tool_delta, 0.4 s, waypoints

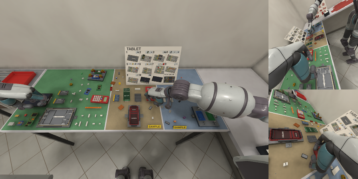R 128 621 361, 0 100 0, -74 0 68, 9, tips 24 37 133, 26 80 136, 9 54 93. L -476 440 235, 0 100 0, -94 0 -34, 8, tips 24 -38 133, 26 -79 135, 9 -54 93. Base. Head 0 53. Camera 665, 0 80 60, 100 0 0

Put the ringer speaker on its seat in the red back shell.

R524494532500500501499t500500500i500500500m500500500 L500500500500500500501t500500500i500500500m500500500
